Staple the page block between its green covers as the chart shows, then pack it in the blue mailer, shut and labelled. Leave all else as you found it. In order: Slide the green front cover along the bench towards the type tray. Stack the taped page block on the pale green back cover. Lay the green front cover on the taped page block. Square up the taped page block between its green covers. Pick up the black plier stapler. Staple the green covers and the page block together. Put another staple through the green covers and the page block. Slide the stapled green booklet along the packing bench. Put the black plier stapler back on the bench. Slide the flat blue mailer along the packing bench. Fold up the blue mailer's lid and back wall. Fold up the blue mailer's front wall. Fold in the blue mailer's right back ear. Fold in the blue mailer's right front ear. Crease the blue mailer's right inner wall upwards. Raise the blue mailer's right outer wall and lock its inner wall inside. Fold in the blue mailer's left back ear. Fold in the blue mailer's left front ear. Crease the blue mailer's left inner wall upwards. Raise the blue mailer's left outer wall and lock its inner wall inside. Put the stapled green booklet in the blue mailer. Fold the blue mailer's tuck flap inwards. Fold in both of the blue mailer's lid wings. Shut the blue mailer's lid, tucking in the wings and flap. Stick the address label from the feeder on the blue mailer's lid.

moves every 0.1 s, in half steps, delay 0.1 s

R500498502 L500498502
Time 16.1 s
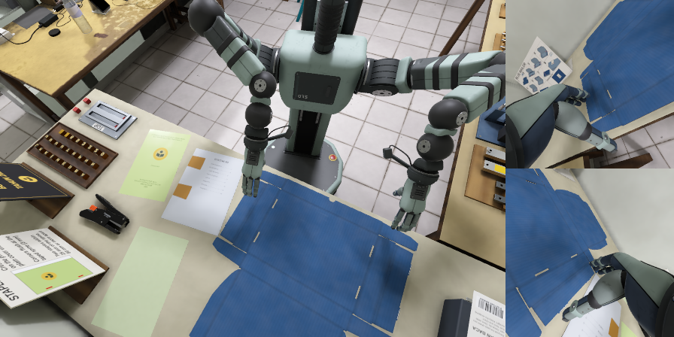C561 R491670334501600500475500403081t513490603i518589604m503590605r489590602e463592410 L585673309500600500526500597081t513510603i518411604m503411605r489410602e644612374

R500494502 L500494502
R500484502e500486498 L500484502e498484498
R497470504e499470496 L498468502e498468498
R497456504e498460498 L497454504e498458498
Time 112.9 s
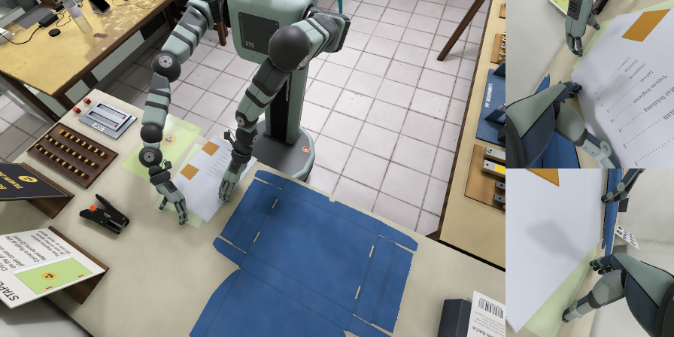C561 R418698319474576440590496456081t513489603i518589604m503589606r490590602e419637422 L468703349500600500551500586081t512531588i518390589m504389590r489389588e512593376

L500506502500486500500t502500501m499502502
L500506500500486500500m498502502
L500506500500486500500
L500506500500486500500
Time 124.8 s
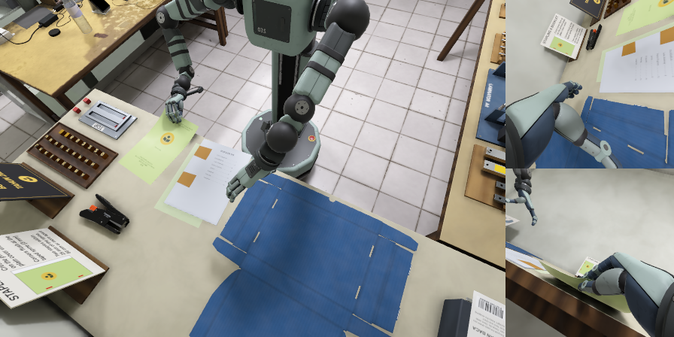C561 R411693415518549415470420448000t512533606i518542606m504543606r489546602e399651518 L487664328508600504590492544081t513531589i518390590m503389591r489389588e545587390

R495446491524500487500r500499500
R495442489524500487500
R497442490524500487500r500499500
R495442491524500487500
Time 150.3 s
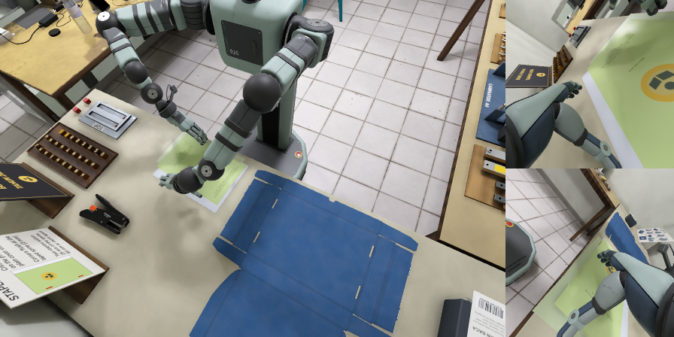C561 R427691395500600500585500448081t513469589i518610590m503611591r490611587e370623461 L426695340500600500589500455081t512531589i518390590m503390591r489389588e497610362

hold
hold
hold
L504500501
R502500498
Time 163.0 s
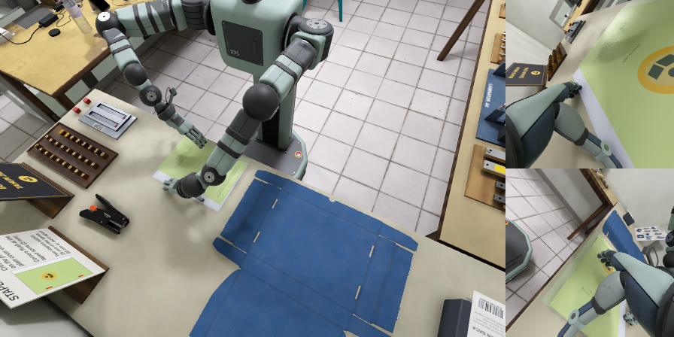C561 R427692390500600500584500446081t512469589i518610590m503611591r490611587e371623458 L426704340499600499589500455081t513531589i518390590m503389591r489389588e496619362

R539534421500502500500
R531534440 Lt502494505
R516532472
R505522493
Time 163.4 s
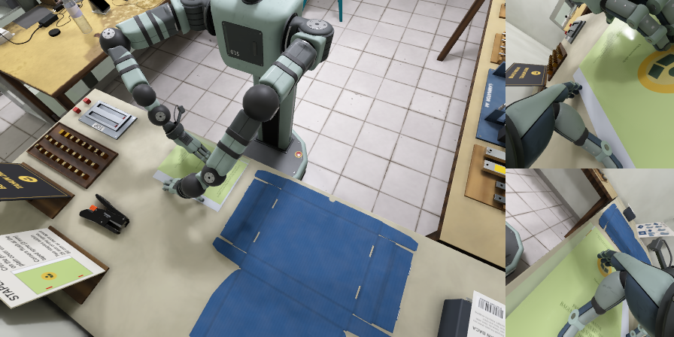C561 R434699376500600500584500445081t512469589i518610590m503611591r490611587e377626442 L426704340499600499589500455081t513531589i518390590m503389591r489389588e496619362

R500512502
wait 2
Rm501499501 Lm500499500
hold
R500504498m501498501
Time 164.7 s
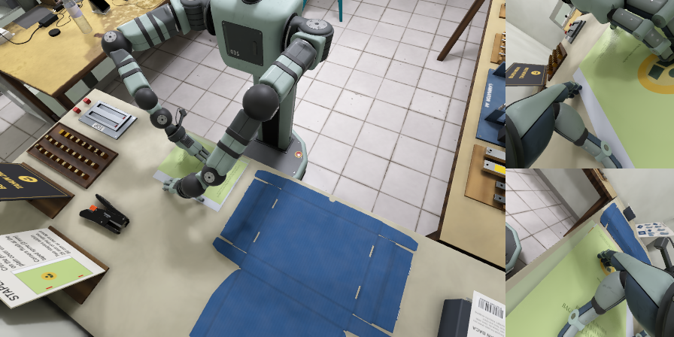C561 R434701376501600499584499445081t512469589i518610590m503611590r490611587e377628441 L426704340500600499589500455081t513531589i518390589m503389591r489389588e496619362

R500504500
R500506500m500497502
hold
Rm500497502
Lm501500500
Rt501500500
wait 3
Rt500500501
R500506502502502500500
Rm500496502
R500506502502500500500
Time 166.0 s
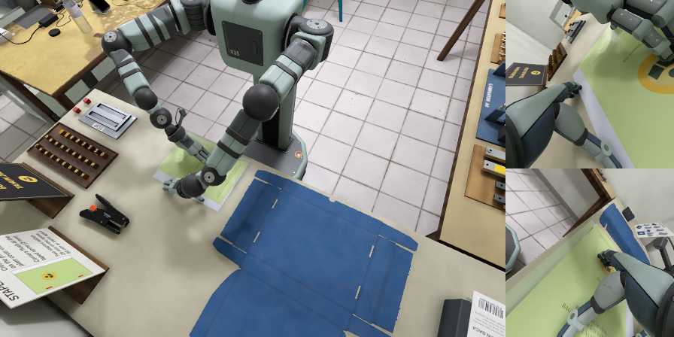C561 R434701376502600499583498445081t512468589i518610590m504611590r490611587e377628441 L426704340500600499589500455081t513531589i518390589m503389591r489389588e496619362

hold
Rm500497503 Lm500499501
Rt500501500
Rm500496503
R502506500
R502504500502498500500t501501500 Lm501501500
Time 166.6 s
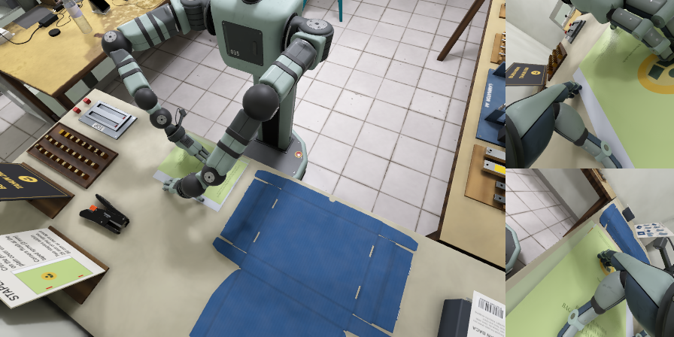C561 R434701376502600499584498445081t512469589i518610590m504611591r490611587e377628441 L426704340499600499589500455081t513531589i518390589m503388591r489389588e496619362

R504502501502496500500m500496502
R504502499502496500500
Lm501501500
Rm501498501
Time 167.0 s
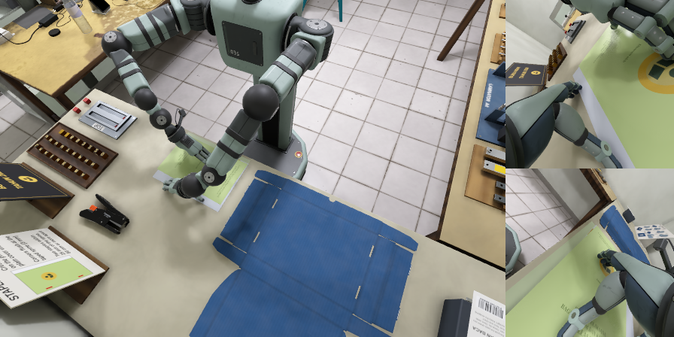C561 R435701376503600499585497447081t514469588i518610590m502609592r490611587e377628441 L426704340500600499589500455081t513531589i518390589m503389591r489389588e496619362

R502502500500498502500t499500501 Li498507505
Rm502499501
hold
Rm502500500 Lm501501500
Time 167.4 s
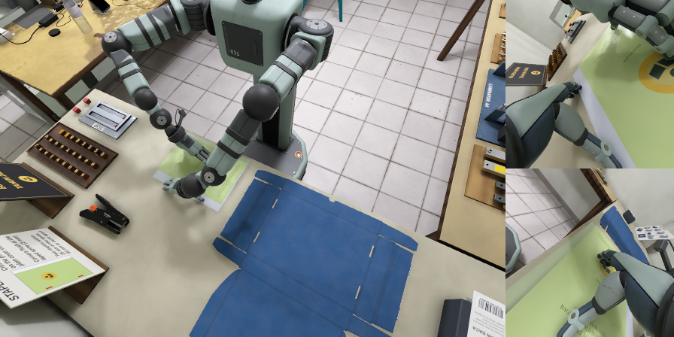C561 R435701376502600498585497447081t513469589i518610590m503609592r490611587e377628441 L426704340499600499589500455081t513531589i518390590m503389591r489389588e496619362

Rt499500500
R502504500m501500500 Lt503493506
hold
R502506500t499500500m501501500
hold
R502506500502498500500 Li499507505
R502506498
R502506498502496500500m501502499
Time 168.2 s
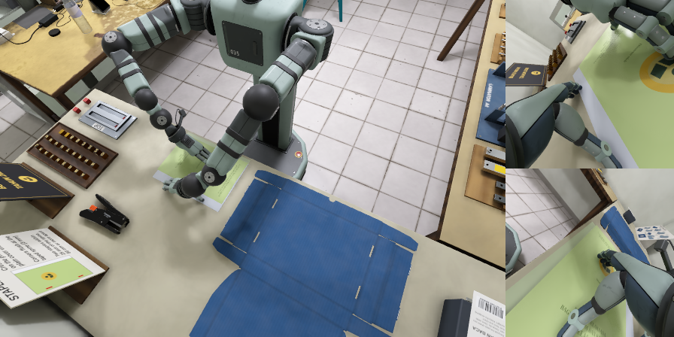C561 R435701376502600499585497448081t513469589i518610590m503609591r490611587e377628441 L426704340499600499589500455081t513531589i518390590m504390590r489389588e496619362

R502506498
hold
R502504498t498500501
Rm500501500 Lm500500501
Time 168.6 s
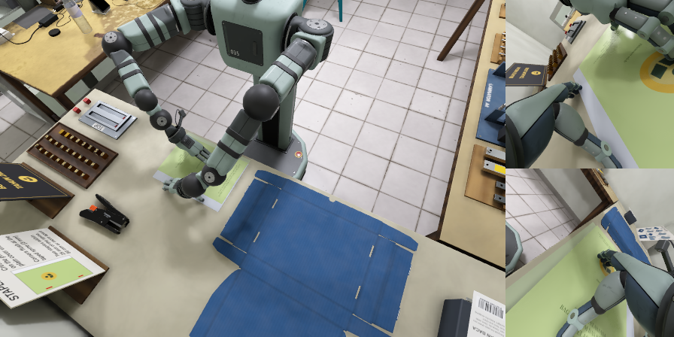C561 R435701375502600499586498449081t514468589i518610590m504611590r490611587e378628440 L426704340499600499589500455081t513531589i518390590m504390591r489389588e496619362

R502504498500498500500t497501500 Li499507504
Rt496501500
hold
Li499506504
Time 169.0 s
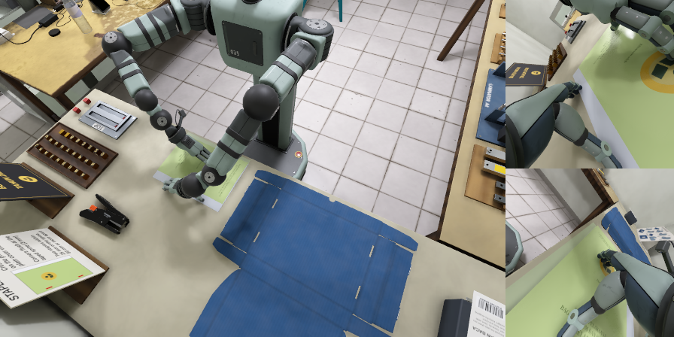C561 R435701375502600499586498449081t512468588i518610590m504612590r490611587e378628440 L426704340499600499589500455081t513531589i518390590m503389591r489389588e496619362

Rm500500501
R502504498
hold
R503506496t498501501m500499501
hold
Lm500501500
R502504498
hold
Rm499499501
hold
Rt499501501m499498501
R502498498 Lt504493505
R502490498
R502484500498500502500
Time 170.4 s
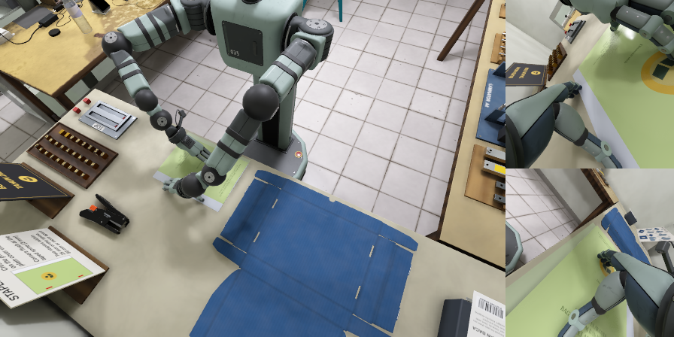C561 R435701375502600499586498449081t512469589i518610590m503611591r490611587e378628439 L426704340499600499589500455081t513531589i518390590m503389591r489389588e496619362

R509486511489500507500t501500500m500500499 Li499507504
R517492525478502513500m500501499 Lt503493506
R520496531471502516500 Lm500499500
R522496531471502516500
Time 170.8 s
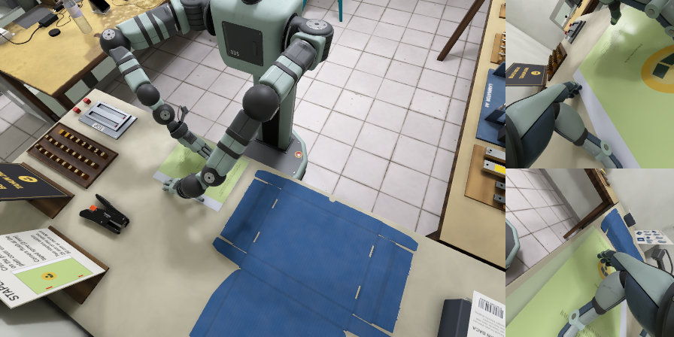C561 R437699377497600491586498449081t512469589i518610590m503610591r490611587e376627443 L426704340499600499589500455081t513531588i518390589m503390591r489389588e496619362

R522498531471502516500 Lt503493506
R520498531471502516500 Li499506505
R520498531471502516500e492526525 Lm501500500
R518502529474500514500e492534527
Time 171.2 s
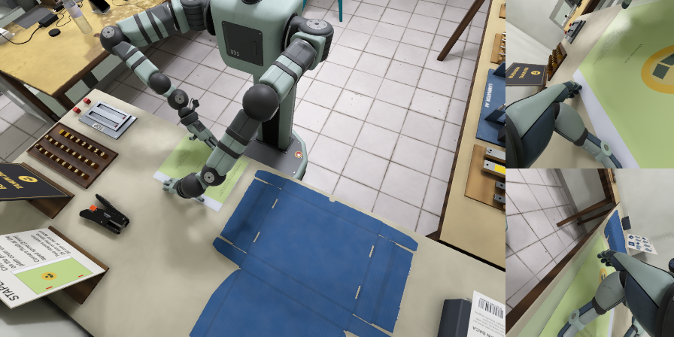C561 R441698384485594470585497448081t512469589i518610590m503610591r490611587e374629449 L426704340500600499589500455081t513532588i518390589m503389591r489389588e496619362

R512516518484500510500e497536518 Lt503493506i499507505
R505526505 Lm500501500
R502520498
hold
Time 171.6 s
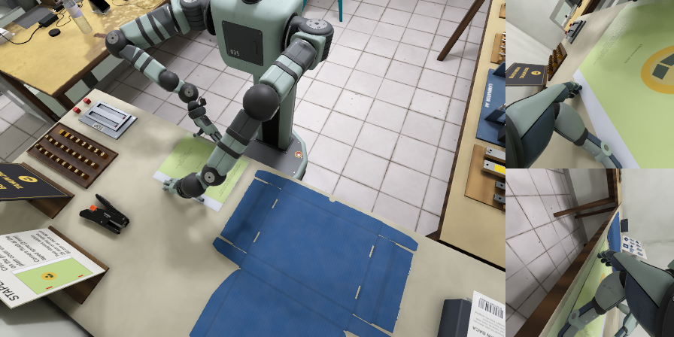C561 R443701387478588459585497448081t512469589i518610590m503610591r490611587e373636452 L426704340499600499589500455081t513531589i518390590m503389591r489389588e496619362

R500502500
Li499507504
hold
R502504498
R502506498t501499499
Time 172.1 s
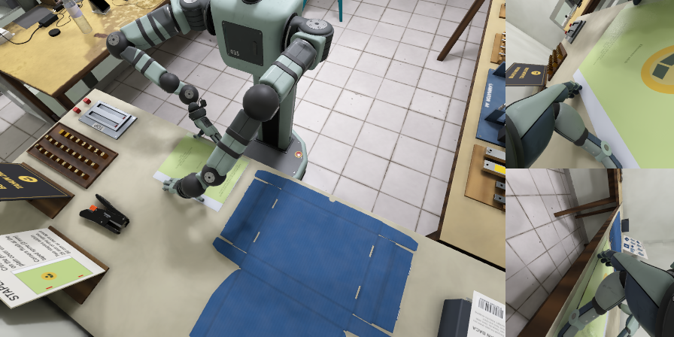C561 R443702387478588459585497448081t512469589i518610590m503610591r490611587e373636453 L426704340499600499589500455081t513531589i518390590m503390591r489389588e496619362

R502508500
hold
hold
Rt503500500i502499501
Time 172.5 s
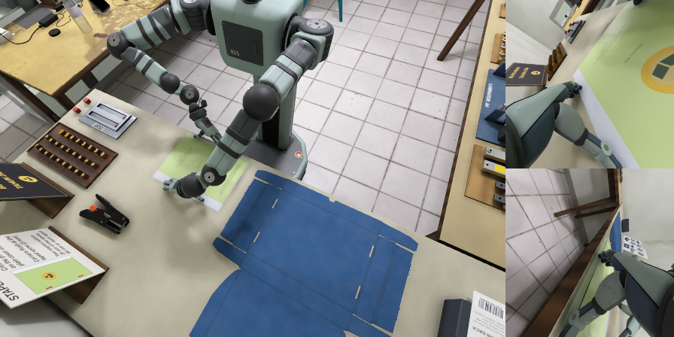C561 R443702387478588459585497448081t511469588i516611589m503610591r490611587e373637452 L426704340500600499589500455081t513531589i518390590m503390591r489389588e496619362

hold
Lm500500501
Rt504500500
R500506498i503499501
R502506498t504500501
R502504498 Lt503492506m501500500
R505506497t504500501i503498502
Rt504500501
R502506498t504500501
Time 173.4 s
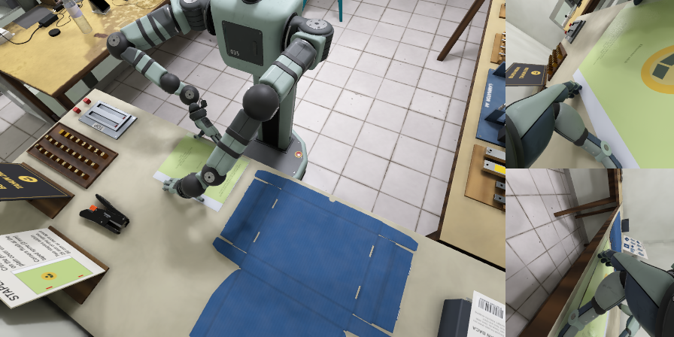C561 R443702387478588459585497448081t512468589i517610589m503610591r490611587e374636452 L426704340499600499589500455081t513531589i518390590m503389591r489389588e496619362

Li500506505
hold
Rt502501501
hold
R500498498 Li499507504
R502492498t503501500 Lt503493506
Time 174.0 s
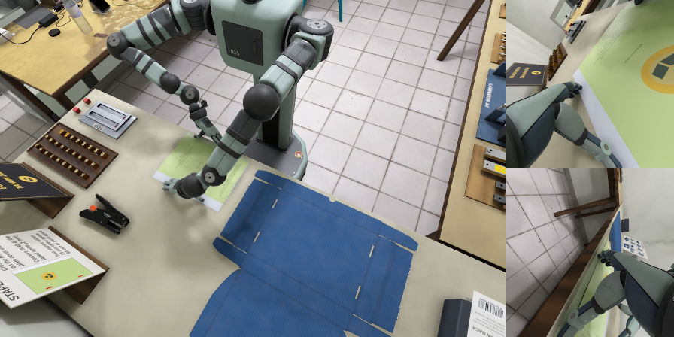C561 R443702387478588459585497448081t513469589i518610590m503610591r490611587e374636452 L426704340499600499589501455081t513531589i518390590m504389591r489389588e496619362

R500486500502498498500t503500500 Lm500500499
R483478504511500493500t499500500i499500500
R467476507522500487500i498501499
R458478510528500486500t498500500
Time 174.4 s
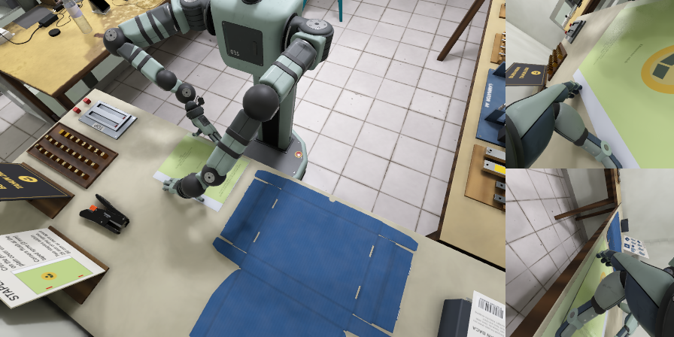C561 R441699388481591464585497448081t515469589i519609591m503610591r490611587e373633452 L426704340499600499589500455081t513531589i518390590m504389590r489389588e496619362

R458478510530500486500 Lm500500501
R456478510530500486500
R458478510531500484500
R458478510529502484500
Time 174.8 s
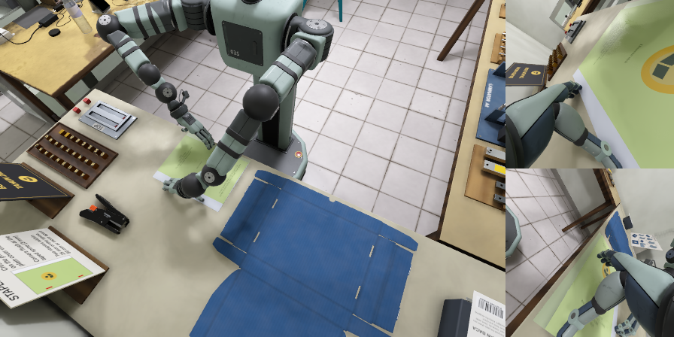C561 R432694391492598485585499448081t513469589i518610590m503610591r490611587e371624457 L426704340499600499589500455081t513531589i518390590m503389591r489389588e496619362

R462480509526502488500
R477488505517500492500
R494496501 Lm500501500
hold
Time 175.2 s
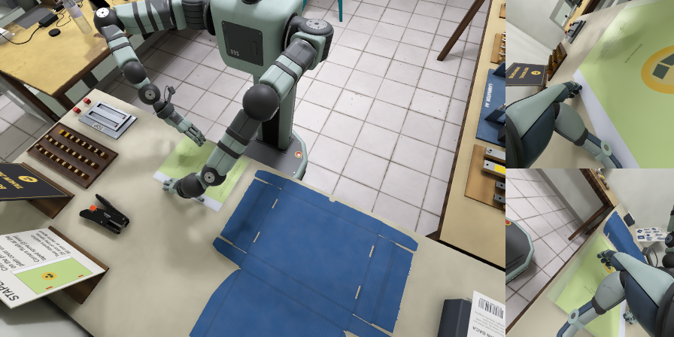C561 R425691393500600500585500447081t513469589i518610590m503610591r490611587e370620459 L426704340499600499589500455081t513531589i518390590m503389591r489389588e496619362

hold
R545510508500492500500e505512478 Lt502492506
R589522517500484500500e511520453
R604528519500482500500e519522440
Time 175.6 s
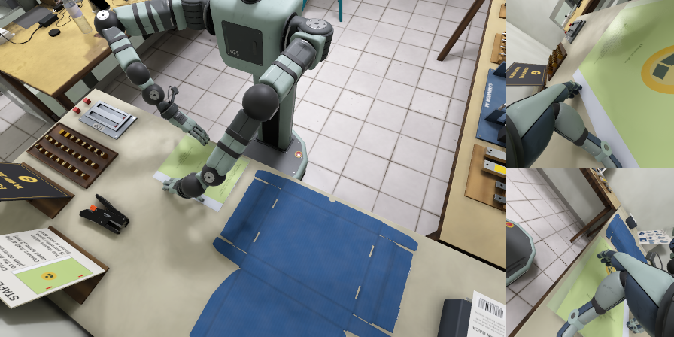C561 R431692395500600500587500451081t513469589i518610590m503610591r490611587e371621458 L426704340499600499589500455081t513531588i518390590m503389591r489389588e496619362

R604528519500482500500e524524431
R604528521500482500500e532530428
R598526518500484500500
R563528511500490500500
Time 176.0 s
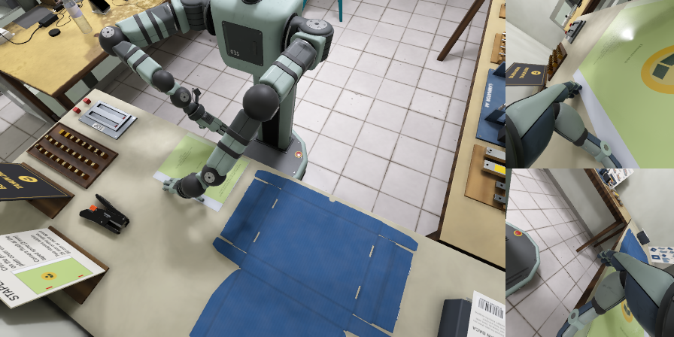C561 R453698399500600501593500463081t513469589i518610590m503610591r490611587e376626444 L426704340499600500589500455081t513531588i518390590m503389591r489389588e496619362

R522530503
R500528500
R498524500
R500516498
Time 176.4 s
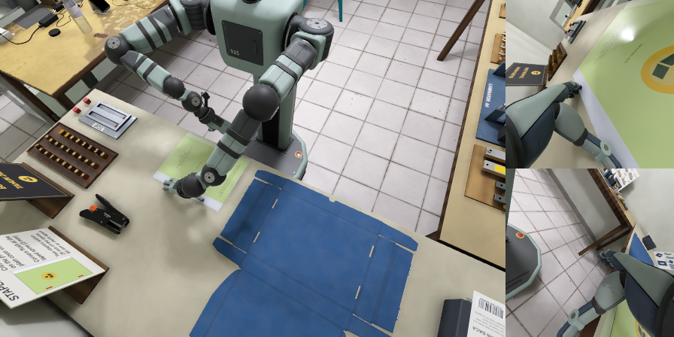C561 R459704400500600500594500466081t513469589i518610590m503610591r490611587e380630437 L426704340499600499589500455081t513531588i518390590m503389591r489389588e495619362

R500506498
hold
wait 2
L509520505
L514518516
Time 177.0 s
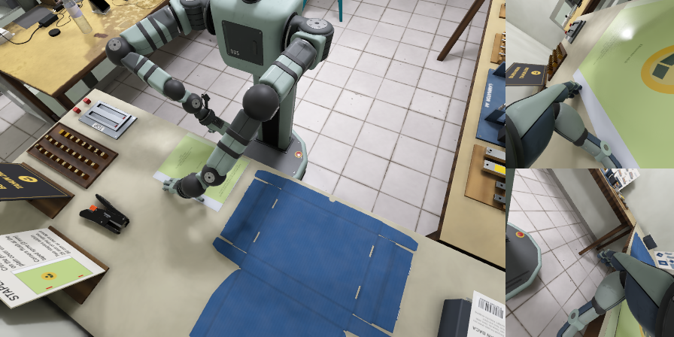C561 R459706400500600500594500466081t513469589i518610590m503611591r490611587e380632437 L426704340499600499589500455081t513531588i518390590m503389591r489389588e496619362

L520516527m501500500
L524514534
L523512536t505493506
L521512535
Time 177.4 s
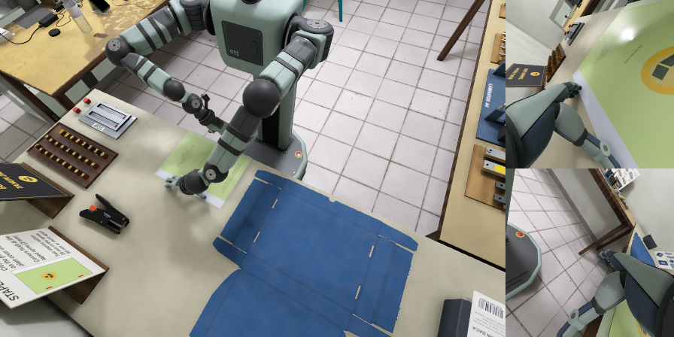C561 R458706399500600500594500466081t513469589i518610590m503610591r490611587e380632437 L428704343499600500590500455081t511531588i517390590m503389591r489389588e496614362

L521510535
L518510529t504493506i501506504
L515512522
L513512520
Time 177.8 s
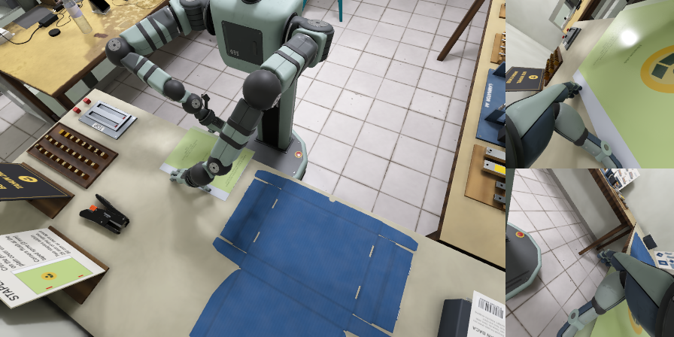C561 R458706399500600500594500466081t513469589i518610590m503611591r490611587e380632437 L431703349499600500590500456081t513531589i517391590m503389591r489389588e497608363

L513510520
Rr499500501 L512510518
L512510518i502505503m501500501
L513510520
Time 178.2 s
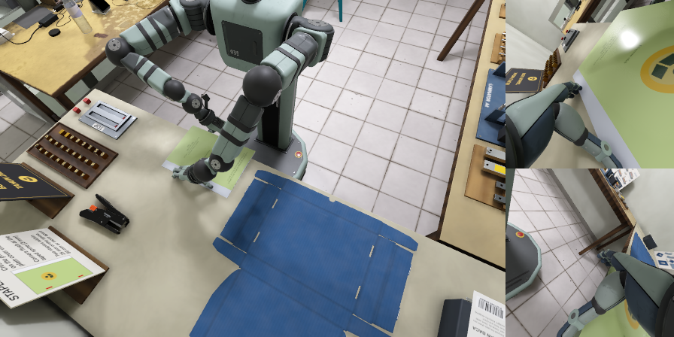C561 R458706399500600500594500466081t513469589i518610590m503610591r490611587e380632437 L433703352499600500590500456081t513531589i517391590m503389591r489389588e497606363

L513510520i502504503
Rr497498501
Rt499499499 Lt506494505
Rt498499499r496498501 L507512509t507494505i502503502
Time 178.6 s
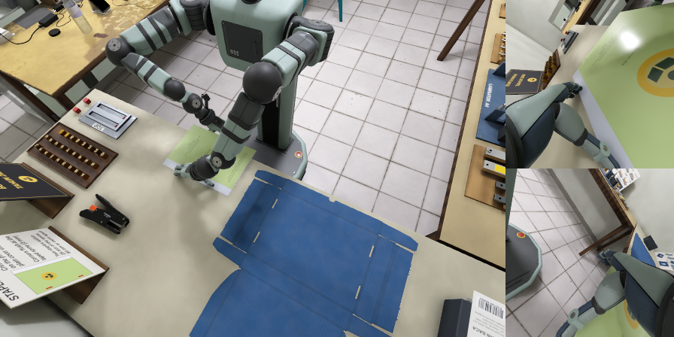C561 R459706400500600501594500466081t514469589i518610590m503611591r492612587e380632437 L434703354499600499590500456081t510530590i517392591m503389591r489389588e497604363

Lt508495505i502502502
Rt498500500r495498501
Rt498500500 Lt509495504i503502501
R499500496500500500500r495498502 Li503501501m501501500
Rt497500500r495498502 Lm501502500
R497498493r495498502 Lt509496503
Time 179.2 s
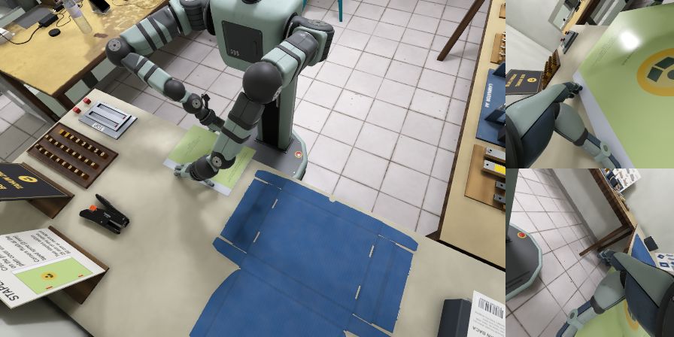C561 R459706400500600501595500467081t514468589i518610590m503611591r491611587e380632437 L434703354499600499590500455081t511530590i517391591m503389591r489389588e497604363

Rr495498501 Lt509496503
Rr495498501 Lt509496502i503500500
Rr495498501 Lt509496503
hold
Rt496501500r495499501 Lt505496503
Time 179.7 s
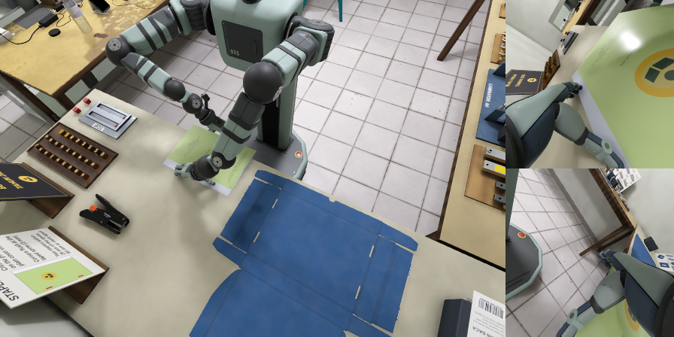C561 R459706400500600500595500467081t514468589i518610590m503611591r490611588e380632437 L434703354499600500590501456081t515530589i518390590m504389590r489389588e497604363

Lt504496503
R499500496t496501499 Li501501500m501501501
R499500496500500500500 Lt503497502
Rr498499501
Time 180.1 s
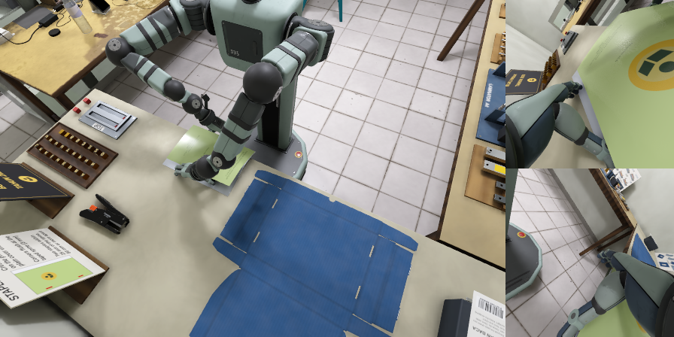C561 R459706400500600500594501467081t513469589i518610590m503611591r487611588e380632437 L434703354499600500590501456081t516531589i519390590m504390590r489389588e497604363

Rr499499501 Lt502497503i500501501
R500498498t497500500 Lt502497503
Rr500500501 Lt501497503
Rt498500500r501500500 Li500500501m501500502
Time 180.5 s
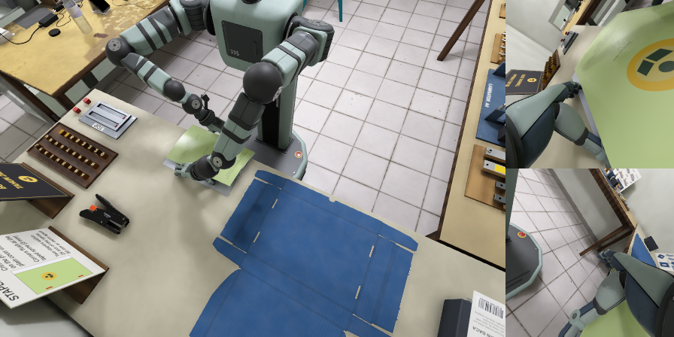C561 R458706400500600501595501467081t512469588i518610590m503611591r487610588e380632437 L434703354499600500590501456081t515531589i519390590m503390590r489389588e497604363

hold
Lt501497502i499500500
Rt497500501
Rr499500500 Lt501498502
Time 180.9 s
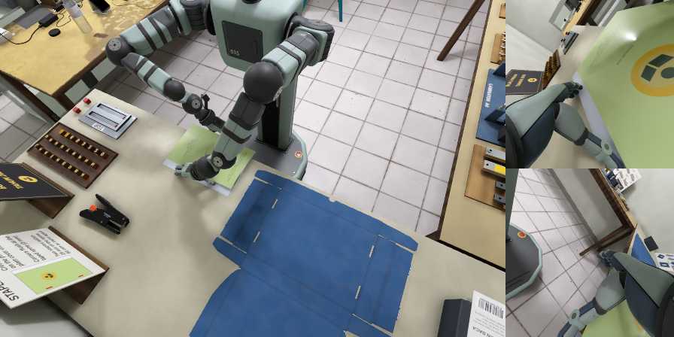C561 R459706400500600501595501467081t513469588i518610590m503611591r489611588e380632437 L434703354499600500590501456081t514531589i518390590m503389591r489389588e497604363

Lt501498502
hold
Rr498500500 Lm503501501
Rt497499499 Lm503501500
R500498500
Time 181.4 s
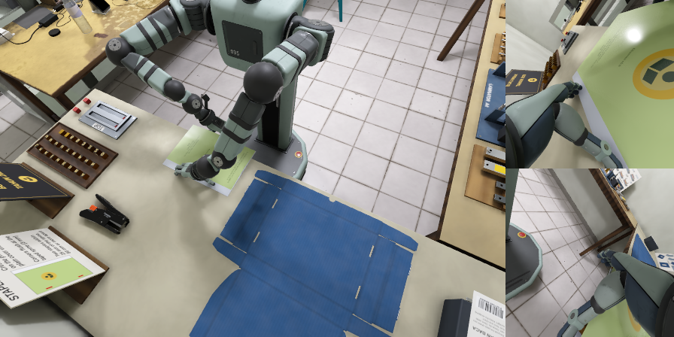C561 R459706400500600501595501467081t513469590i518610590m503611591r490611588e380632437 L434703354499600500590501456081t513531589i518390590m503389591r489389588e497604363

R505498507 Lt501498501
R500488512t498499499
R487470518
R475458521t502500499r501500500 Lt500499502
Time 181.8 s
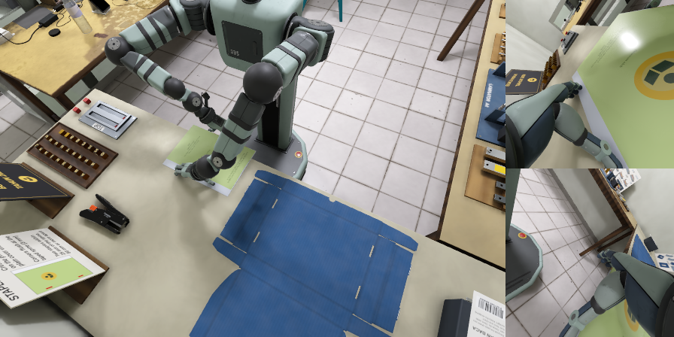C561 R458704402500600500594501467081t510469589i518610590m503611591r488611588e379631438 L434703354499600500590501456081t513531589i518390590m503389590r489389588e497604363

R473454522t501500500
R459458518500506500500t502500500e474480553
R434468513500518500500e468484580 Lm503500501e500512498
R414478510500526500500e470488597
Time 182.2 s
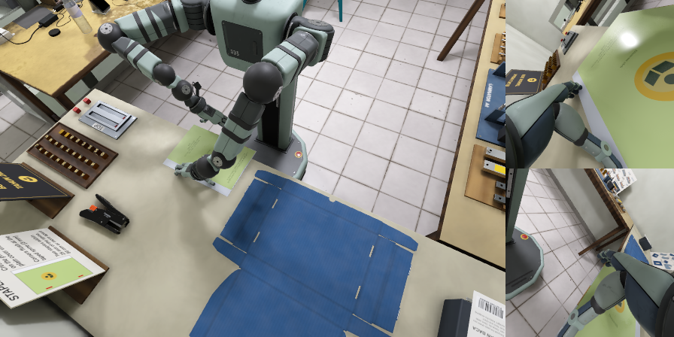C561 R450695406500600500593500464081t512469589i518610590m503611591r489611588e374625447 L434703355499600500590501456081t513531589i518390590m503389590r489389588e497604363

R408480507500528500500e474488597
R428484506500522500500 Lt500499501i499500500
R467492503
Lm501500501
